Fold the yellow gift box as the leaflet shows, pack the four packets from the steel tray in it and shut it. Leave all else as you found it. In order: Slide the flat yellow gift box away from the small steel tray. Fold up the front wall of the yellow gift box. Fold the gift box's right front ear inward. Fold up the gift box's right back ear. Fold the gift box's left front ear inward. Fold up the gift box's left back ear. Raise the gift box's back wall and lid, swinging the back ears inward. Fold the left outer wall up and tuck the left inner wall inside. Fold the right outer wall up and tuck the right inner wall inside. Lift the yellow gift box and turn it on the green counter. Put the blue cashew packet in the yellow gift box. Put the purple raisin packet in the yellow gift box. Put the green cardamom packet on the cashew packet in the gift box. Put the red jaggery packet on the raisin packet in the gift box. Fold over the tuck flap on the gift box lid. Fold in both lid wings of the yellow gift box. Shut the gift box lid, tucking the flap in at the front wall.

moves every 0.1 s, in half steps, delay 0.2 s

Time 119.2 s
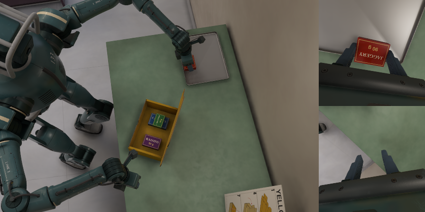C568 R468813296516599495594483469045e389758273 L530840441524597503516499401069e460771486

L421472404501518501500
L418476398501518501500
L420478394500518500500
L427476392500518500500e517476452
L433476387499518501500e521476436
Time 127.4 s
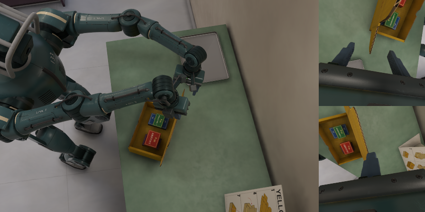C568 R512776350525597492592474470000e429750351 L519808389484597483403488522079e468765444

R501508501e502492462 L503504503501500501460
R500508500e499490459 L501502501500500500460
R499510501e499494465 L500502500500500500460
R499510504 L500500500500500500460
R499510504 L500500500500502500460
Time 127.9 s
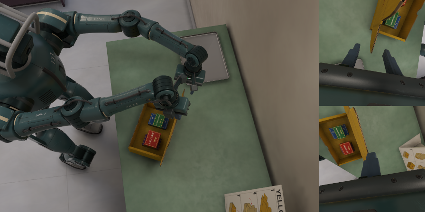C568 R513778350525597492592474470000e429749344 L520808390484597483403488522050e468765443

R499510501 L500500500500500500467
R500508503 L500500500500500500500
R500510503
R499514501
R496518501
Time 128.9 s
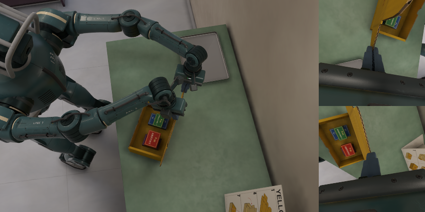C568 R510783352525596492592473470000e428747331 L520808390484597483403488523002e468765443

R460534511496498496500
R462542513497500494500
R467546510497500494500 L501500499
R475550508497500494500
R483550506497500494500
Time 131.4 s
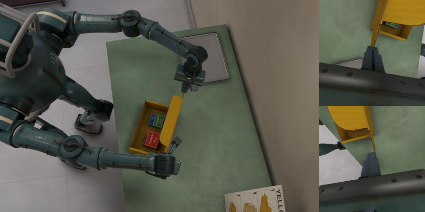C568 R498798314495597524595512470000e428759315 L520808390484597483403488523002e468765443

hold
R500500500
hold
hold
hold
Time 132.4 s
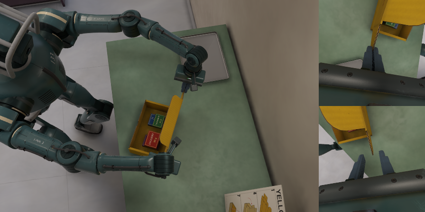C568 R499802313500598521595507470034e426760310 L520808390484597483403488523002e468765443

R500522506
hold
R500500500
hold
R497500500500500500466
hold
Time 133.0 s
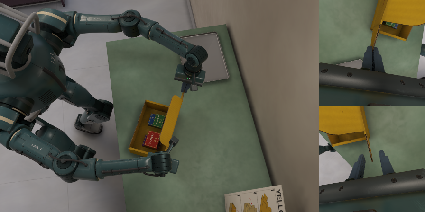C568 R499808315503598521596503472034e423762303 L520808390484597483403488523002e468765443

L497500500
R499500501 L496500501
Re496492499
R496500501 L496500501
R496500501500506500500 L494500503501494499500
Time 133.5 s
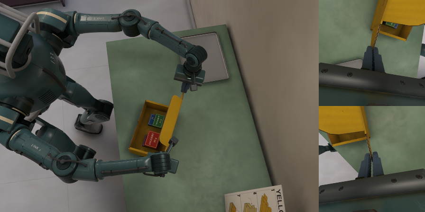C568 R499808315503598521596503471004e422762302 L520808390484597483403488523002e468765444

R487500507500524497500 L486500503500478494500e501490547
R479500510497544494500 L476500504500460489500
R470500515497554494500 L467500504499450487500
R467502518499558496500e454476453 L466500503499446487500
R472502520500558497500 L469500497499444493500
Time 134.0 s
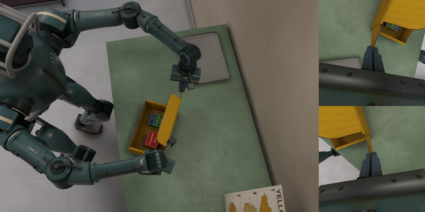C568 R495808316507598519590502456002e417760296 L517808390493598481400494507002e468764454

R477502520500560500500 L473500493500442497500
R482500521500560500500 L476500490500440500500
R486502523500558500500 L477500489500440500500
R487502524501558499500e494476506 L479502487500442500500e497482497
R489502525500560497500e497474508 L479502484499442499500
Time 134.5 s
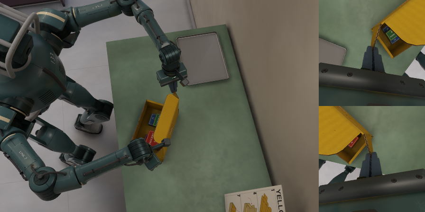C568 R489808321518598511554499416002e409754288 L509808390510598481409501458002e466761466

R491502525500558497500e500476511 L479502484497442497500
R493504527500558494500e504476516 L479504484496442496500
R491506525501558490500e501476516 L479506484493444493500
R490510527500556486500 L477508486492444489500
R486514525499550476500 L475514489487450479500
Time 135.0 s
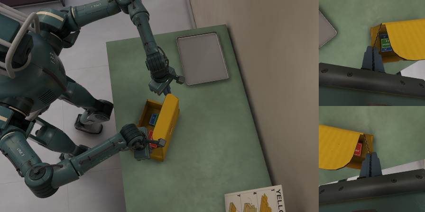C568 R486808328524597500503499400002e408748290 L503809385521597487443501418002e465757464

R479522524499544467500 L470522493485460470500
R472530520494530458500 L467530501482472462500
R466538514490518450500 L466538506482482453500
R466544508486506449500 L469542511483494449500
R467546504483498449500 L472544514487502448500
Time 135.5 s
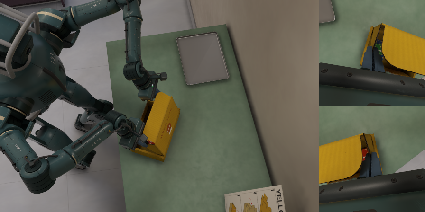C568 R481812335547587484464502407002e406741292 L495813383548587487478498402002e465755465

R476540501485492459500 L482538513493506456500e510532493
R483532500487492470500e518554487 L487528510496508467500e507524490
R490518499492496483500e511544486 L494516506499504482500
hold
R500502497500500500500
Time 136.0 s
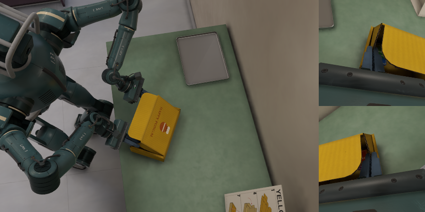C568 R474822336578558475468503405002e410748292 L488823385578558477474497404002e467762465

hold
L501500501500500500538
hold
L499498501
L497498500
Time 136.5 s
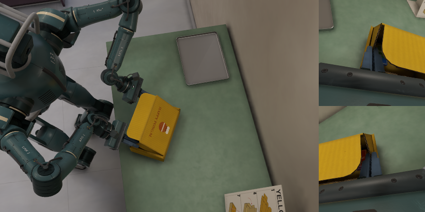C568 R474823336579556475469502405002e410751291 L488824386580556476473498404006e467763464

L493496501
L466476508
L438452517504504501500
L433440515516520501500e482446515
L448440510528534503500
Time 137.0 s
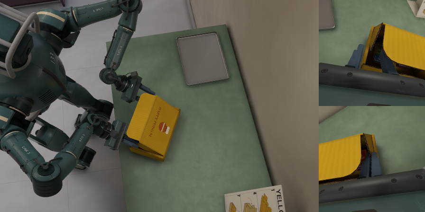C568 R474823336579556475469502405002e410751291 L485822387579556476473497404040e466762465

L466448503537542506500
L477456500538544507500
L487462496537544506500
L493466493537544506500
L497472486537544506500
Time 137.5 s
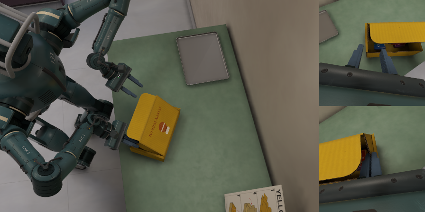C568 R474823336579556475469502405002e410751291 L473808389569565469446519418040e460747473

L503478480537544506500
L509486472537544506500e493474479
L517494466538544504500
L520498460538546504500
L524502456537546506500
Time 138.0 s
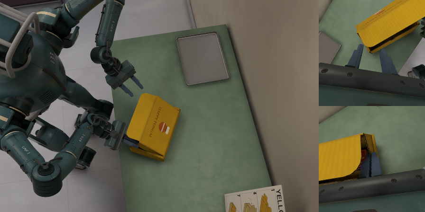C568 R474823336579556475469502405002e410751291 L473801385553579469418537455040e455739474

L526504455537544506500
L527502456538544504500
L526500458538546504500
L526502460535544504500
L523520472523528503500
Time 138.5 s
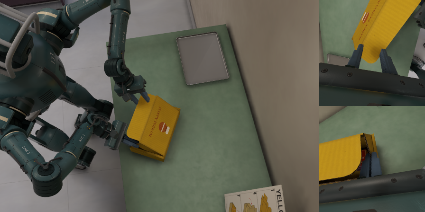C568 R474823336579556475469502405002e410751291 L479801374538590480408539505040e459738459

L518536485e509514472
L513530496e504508490
L504512499500500500500
L500502500
hold
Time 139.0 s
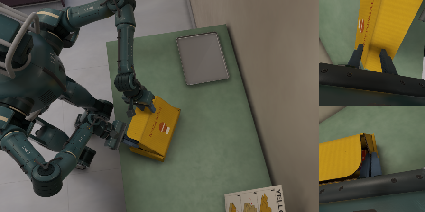C568 R474823336579556475469502405002e410751291 L484806367532594489411534530040e461741448

R500500500503500500540
R497500500503500500540
R494498500503500500540e493516484
R466480497506498506540e468508465
R436464490510494513538
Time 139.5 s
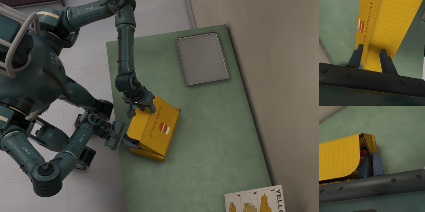C568 R474823336579556475468502405013e410751290 L484806367532594489411534530040e461741448

R436476464520488526500
R461506440531484537500e365518409
R509536443537482543500e405536436
R552556465537480540500e479526482
R567554485528484531500e525510509
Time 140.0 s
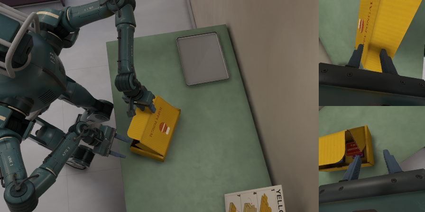C568 R462820329569572490474511404058e389752274 L484806368532594489411534530040e461741448

R555542490520488523500
R530522496513494513500
R511508500
hold
hold
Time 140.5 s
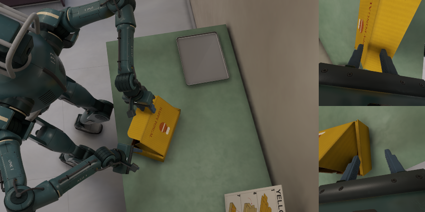C568 R475831323549586516481529406060e391757274 L484806367532594489411534530040e461741448

hold
hold
R501510504500498500500 L499504501
R503522506 L494510503499500499500
R503532506 L492524503499500493500
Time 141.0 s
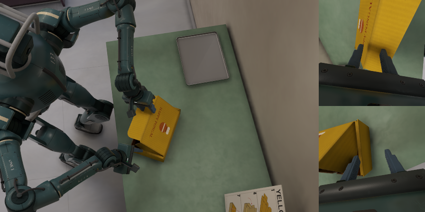C568 R475831324549586517481529406060e391757274 L484806367532594489411534530040e461741448

R500534503e508530497 L493536504496500487500
R500522500e504528496 L499544501496500487500
L507544499496500487500
L511544497497500489500
R499518499496500504500 L513542496497500492500
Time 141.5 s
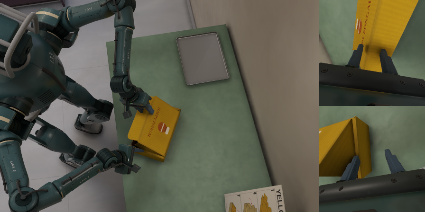C568 R475836324550585518482530406060e392762273 L482813368540591486414542529040e462742448

L511544497499500493500
L507546499
L501548501499500496500e504514487
L499542501
L501526501
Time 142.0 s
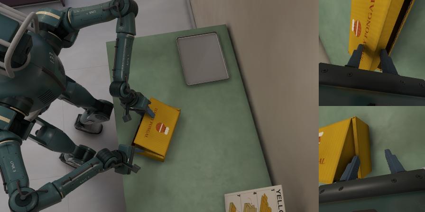C568 R475836324550585518482530406060e392762273 L483824368545588484417547528041e463746446

hold
hold
hold
L484500507
L465498513
L466510511
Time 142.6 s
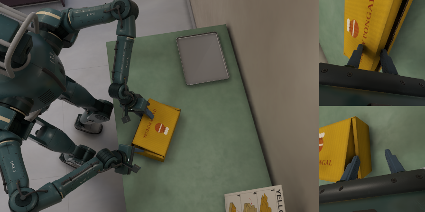C568 R475836324550585518482530406060e392762273 L482828368546587484417549528041e464748445

L482524507
L493522504501500501500
hold
hold
R501502499500500500500 L501502499500500500500
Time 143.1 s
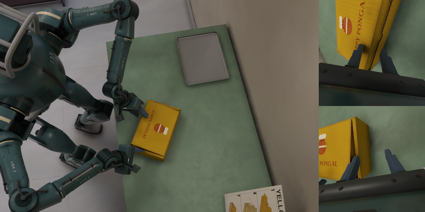C568 R475836324550585518482530406060e392762273 L476831371546587484418549528041e464748445

hold
hold
R501502501
hold
L501506499
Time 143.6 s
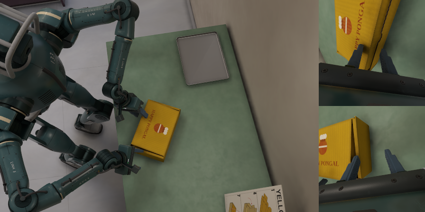C568 R475836324550585519483531407059e391762273 L476831371547587484418549528040e464748445

L501522499501500501500
L501536499
L504536499
L503530500
hold
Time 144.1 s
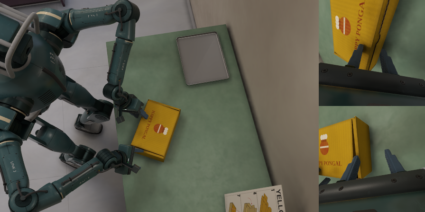C568 R475836324550585519483531406059e391762273 L476835370546587484417549529040e465751444

hold
R496466490 L500460506500500503520
R489428480 L499416513e483448534
R479406476 L498396530e476436555
R470412476 L496404549
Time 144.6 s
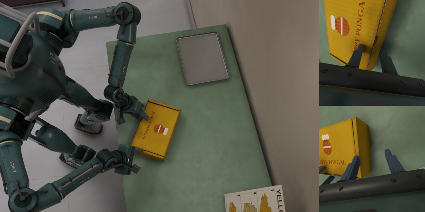C568 R475834324549585518482531406060e390761272 L476836371545588484417548529040e465751444

R468418476 L496412561
R466420474e448480490 L494420565
R470434479 L494434557
R477452486 L497450542
R489476491 L500474523
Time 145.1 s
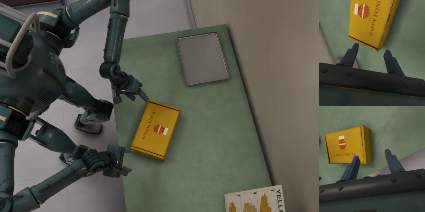C568 R467810317550585519483531406060e376755268 L475810383545588484417548528060e458738464

R496492496 L501492507
hold
hold
hold
hold
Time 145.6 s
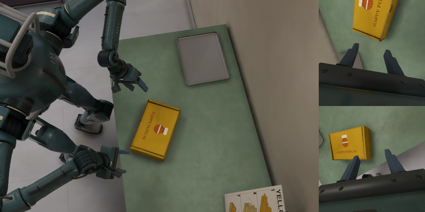C568 R464803315550585519483531406060e372754268 L475803389545588484417548529060e455736471

hold
hold
hold
hold
hold
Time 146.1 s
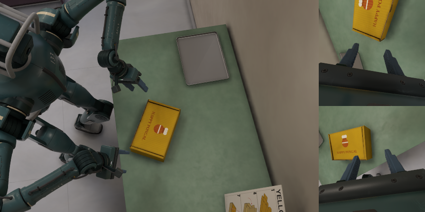C568 R464803315550585519483531406060e372754268 L475804389545588484417548528060e455736471

hold
hold
hold
hold
hold
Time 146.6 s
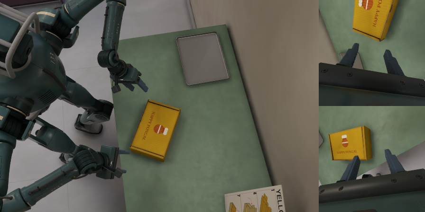C568 R464803315550585519483531406060e372754268 L475804389545588484417548528060e455736471

done
